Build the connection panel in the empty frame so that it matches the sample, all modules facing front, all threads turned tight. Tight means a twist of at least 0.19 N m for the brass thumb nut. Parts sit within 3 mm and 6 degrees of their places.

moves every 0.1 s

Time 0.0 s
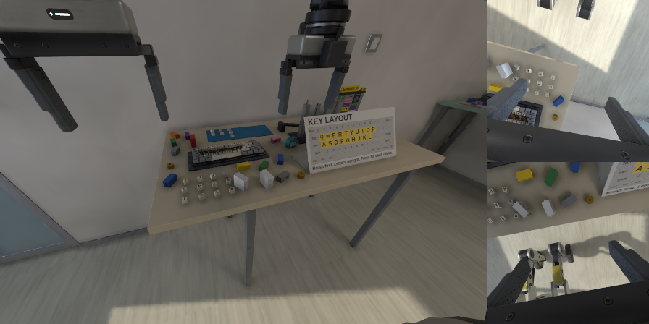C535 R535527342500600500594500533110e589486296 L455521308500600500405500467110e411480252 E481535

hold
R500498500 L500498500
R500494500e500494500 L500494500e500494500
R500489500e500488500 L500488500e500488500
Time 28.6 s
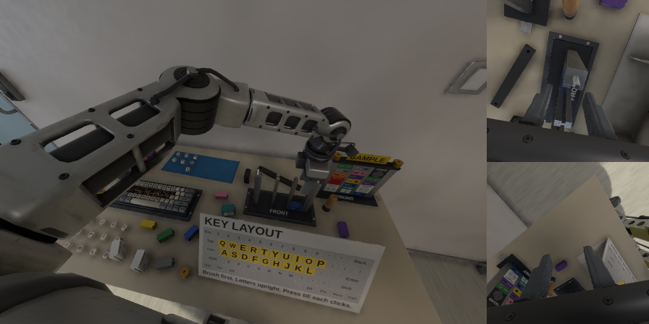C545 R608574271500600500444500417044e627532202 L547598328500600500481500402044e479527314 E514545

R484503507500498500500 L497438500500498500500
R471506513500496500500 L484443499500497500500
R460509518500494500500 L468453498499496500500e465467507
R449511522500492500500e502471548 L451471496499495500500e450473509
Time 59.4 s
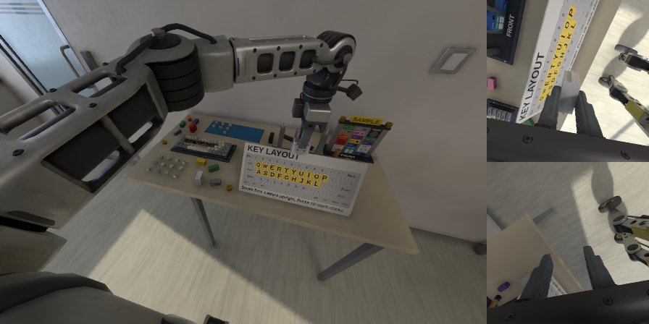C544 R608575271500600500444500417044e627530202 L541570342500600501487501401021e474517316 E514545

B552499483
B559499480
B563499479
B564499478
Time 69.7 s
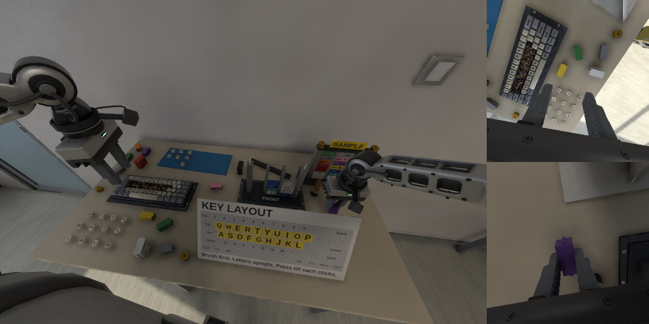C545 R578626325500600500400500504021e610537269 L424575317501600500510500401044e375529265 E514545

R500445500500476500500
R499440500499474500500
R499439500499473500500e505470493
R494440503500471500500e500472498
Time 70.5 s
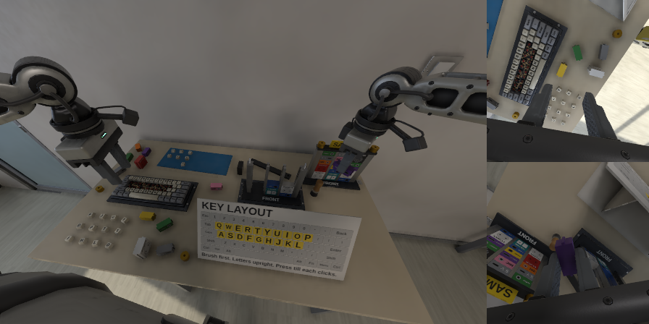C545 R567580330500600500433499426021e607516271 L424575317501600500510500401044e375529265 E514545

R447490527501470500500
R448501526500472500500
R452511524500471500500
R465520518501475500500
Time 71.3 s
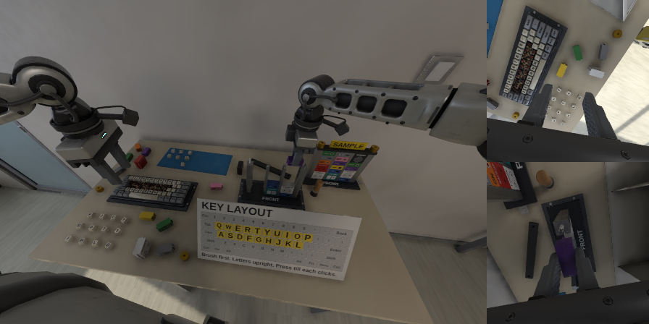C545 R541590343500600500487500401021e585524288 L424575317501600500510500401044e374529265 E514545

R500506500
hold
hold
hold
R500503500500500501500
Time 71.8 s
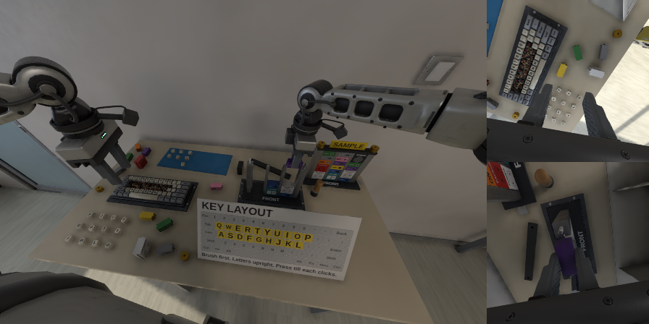C545 R541592343500600500487500401021e585525288 L424575317501600500510500401044e375529265 E514545

R501506500
R501508500
R500507500
R500505500
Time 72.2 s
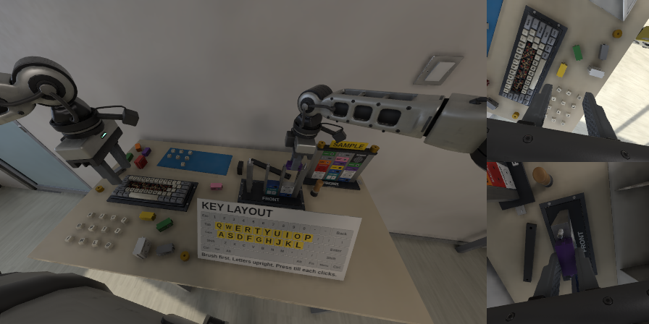C545 R541595343499600500487500401021e585526288 L424575317501600500510500401044e375529265 E514545

hold
hold
hold
R500508500
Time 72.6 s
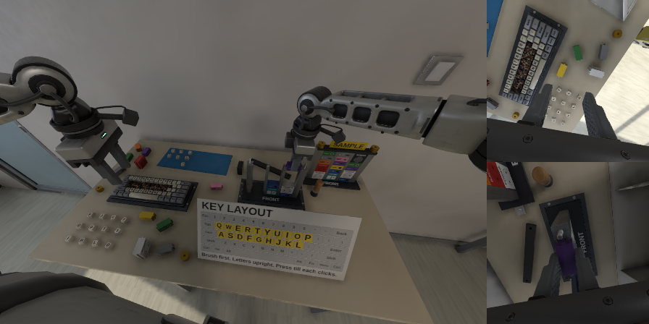C545 R541596343499600500487500401021e585527288 L424575317501600500510500401044e375529265 E514545

R500518500
R500528500
R500532500
R500528500
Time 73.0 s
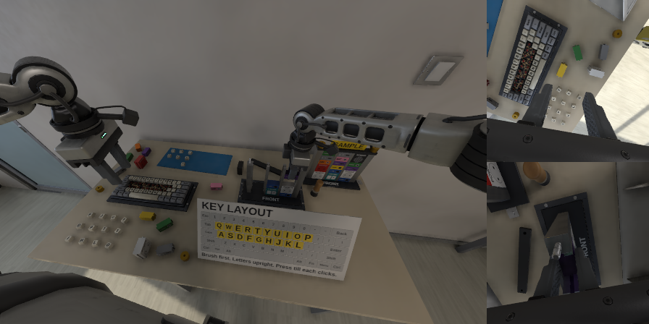C545 R541608343499600500487500401021e584532288 L424575317501600500510500401044e375529265 E514545

R500519500500500500500
R500509500
hold
hold
hold
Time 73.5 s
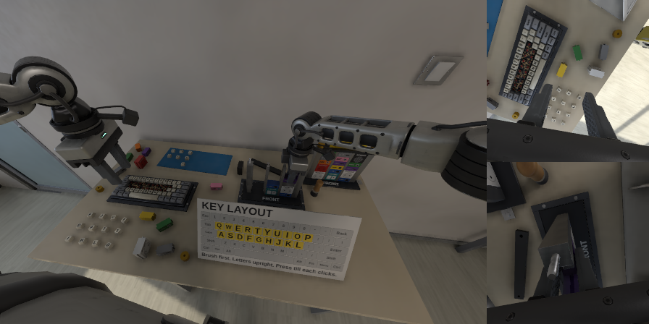C545 R541611343499600500487500401021e583535288 L424575317501600500510500401044e375529265 E514545

R500499500500500500523 L500502500500495500488
R500498500 L499505500500489500500
R500492500e500492501 L498509500500481500500
R500482500 L497513500500473500500
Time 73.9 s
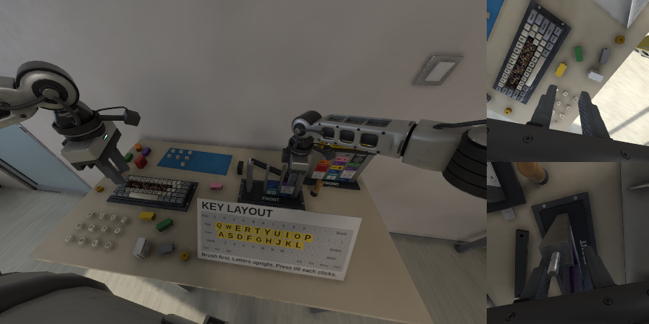C545 R541611343499600500487500401044e583534288 L424577317501600500521500402032e374529265 E514545

R500468500 L496515501500467501500
R500455500 L496517501500463501500
R500443500500502500500 L496518501500461500500
R503439496500505500500 L495518500500460500500
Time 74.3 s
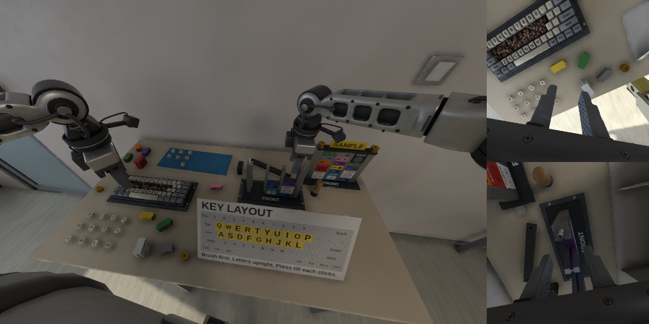C545 R541591343499600500485500401044e586524287 L422585318500600500571500430032e374529264 E514545

R516450482499508500500 L495518501500461500500
R531466466499509500500 L496518501501461500500
R541482456500509500500 L497518501501461500500e501503499
R545493452500508500500e549493458 L497518500500461500500e501503500
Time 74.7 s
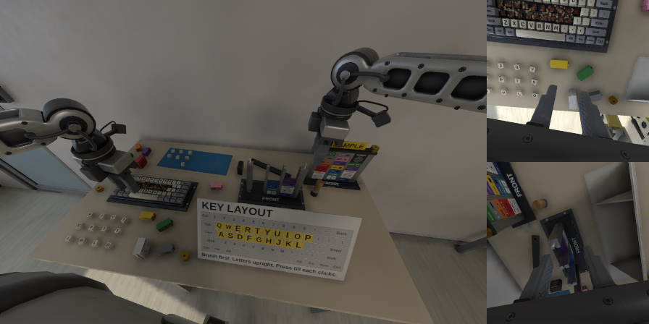C545 R552575331499600501474501404044e600515277 L420592318500600500598500481032e374529263 E514545

R546499451499508500500e545497454 L496518501500460500500e501502501
R545501451499508500500e541500450 L496517501500460500500e501500502
R546503450499508500500e537504445 L496518500500461500500e500501502
R546502450499507500500 L496518501500461500500e501501502
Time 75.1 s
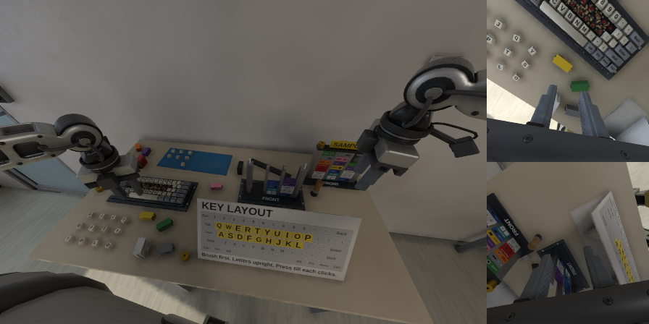C545 R572574310499600501462501407044e619514255 L418600318500600500592500539032e374530263 E514545

R546502450499507500500 L496518501500461500500
R546502450499508500500 L496518501500461500500
R546502450499508499500 L496518500500460500500
R545501451499507499500 L496518500500461500500
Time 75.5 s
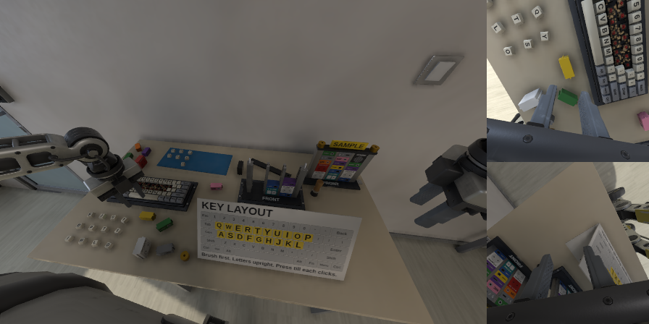C545 R591575289500600501452501412044e628521227 L417608319500600500555500583032e374530265 E514545

R541502455499507500500 L496518501500465500500
R536502461499506500500 L497518501500470500500
R526501472499504499500 L498517500500478500500
R517501482499503499500 L499515500500487500500
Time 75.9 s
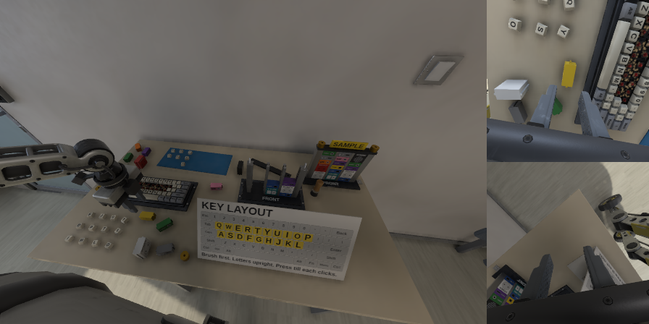C545 R606575273500600501445500416044e627529204 L415616319500600500514500599032e375531267 E514545

R509501491 L499510501
hold
L500500500500500500500
hold
L500501500
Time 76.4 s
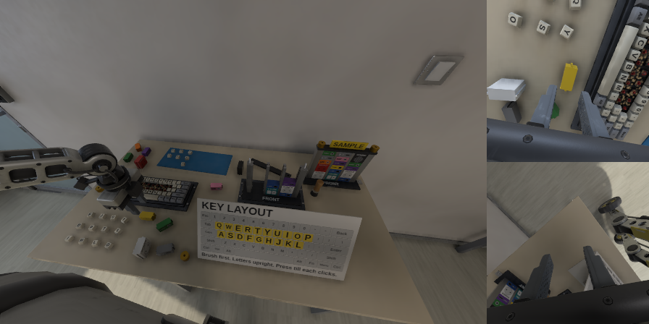C545 R608575271500600500444500417044e627530202 L415619319500600500509500600032e375531268 E514545

L500508500
L500517500
L500527501500501500500
L499533501
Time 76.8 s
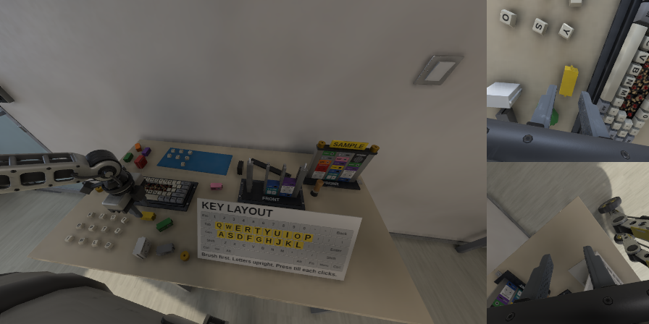C545 R608575271500600500444500417044e627530202 L415625319500600500510500600032e377532272 E514545

L499529500
L500519500
L500509500
L500503500
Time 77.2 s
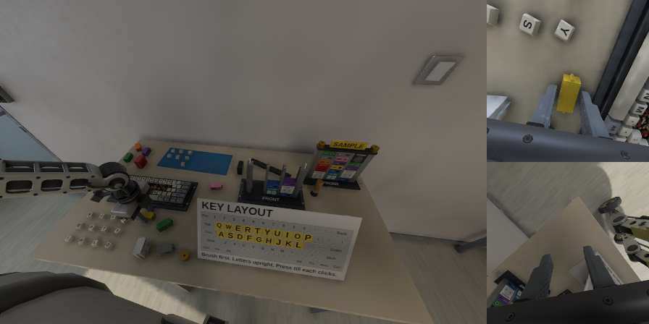C545 R608575271500600500444500417044e627530202 L415634319500600500510500599032e379534277 E514545

hold
hold
L500500500500500500468
hold
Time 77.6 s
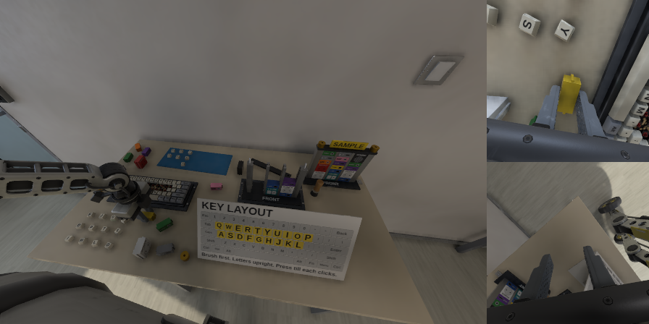C545 R608575271500600500444500417044e627530202 L415635319500600500510500599021e379534277 E514545

hold
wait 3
L500498500
L500491500500501500500
L500482500500503500500
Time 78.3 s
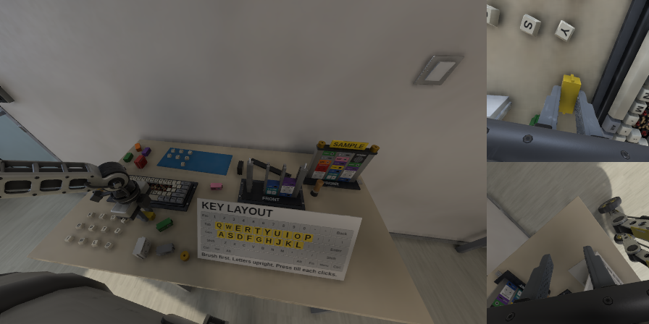C545 R608575271500600500444500417044e627530202 L415634319500600500510500599021e378533276 E514545

L500467500500512501500
L502455501500523501500
L509447502500532500500
L518447504499538500500
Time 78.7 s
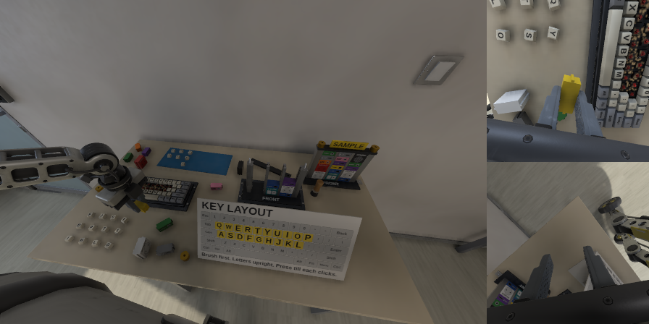C545 R608575271500600500444500417044e627530202 L417615320500600501540499592021e375531268 E514545

L532454507499540500500
L546463511499540500500
Re500501500 L556471513500539500500e519493545
L560476514500538500500
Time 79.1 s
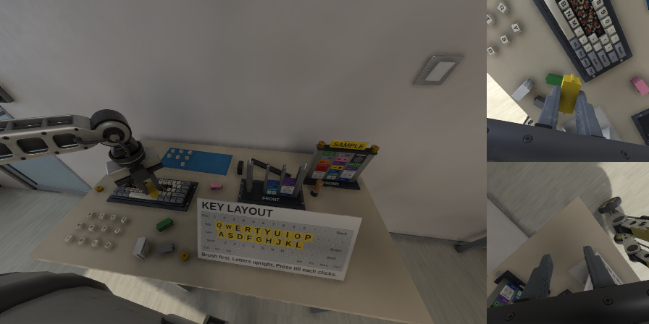C545 R608575271500600500444500417044e627530202 L435599324500600500584500554021e380529279 E514545

L561478514500537500500
L563481513500537500500
L563481514500537499500
L562480515500537499500e548486542
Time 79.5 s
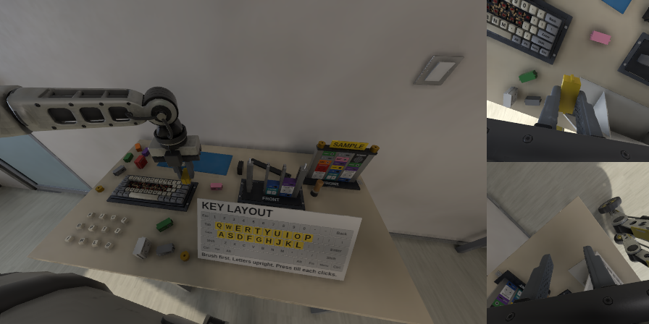C545 R608575271500600500444500417044e627530202 L461590330499600500600501501021e396525301 E514545

L562479515500536499500e551486537
L562479514500536500500
L563480514500537500500
L563480514501538499500
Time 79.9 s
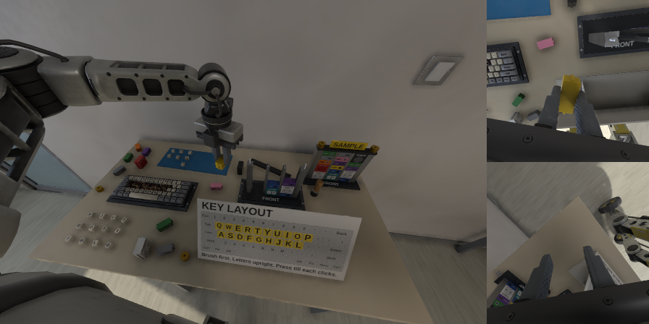C545 R608575271500600500444500417044e627530202 L488581336499600500586501448021e420520316 E514545

L563480514501537499500
L562481514501537499500
L560485513500538500500
L555493513500539500500
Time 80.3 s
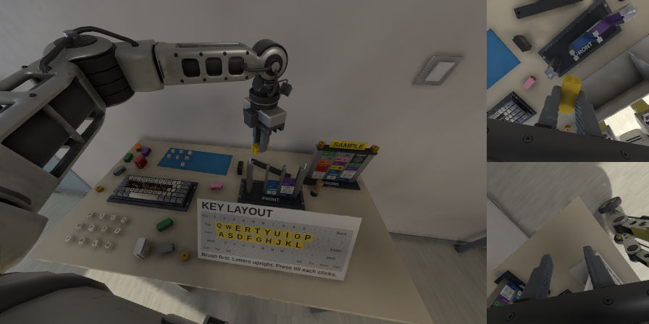C545 R608575271500600500444500417044e627530202 L515573342500600500545500411021e446518321 E514545

L542510510501539499500
L527527507501537499500
L513537504501529500500
L504537502500519500500
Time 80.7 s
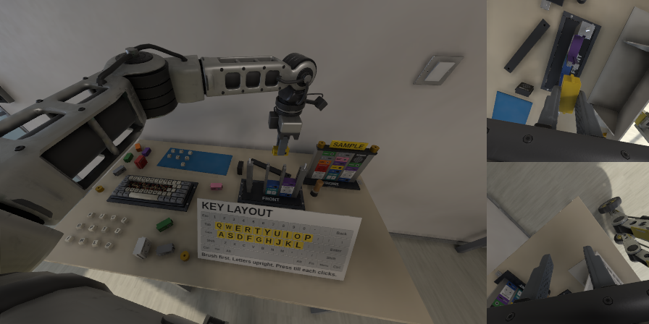C545 R608575271500600500444500417044e627530202 L528582345500600500495500400021e460524320 E514545

L500530500500509499500
L499522500
L499511500
L500504500500500500500
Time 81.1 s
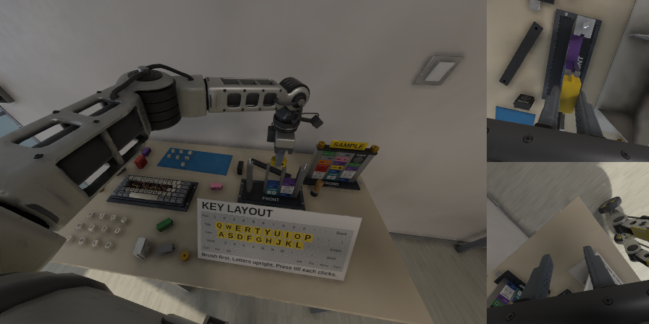C545 R608575271500600500444500417044e627530202 L528592345501600500487500401021e460529320 E514545

L500500500
hold
hold
L498502500500500501500
L497505500
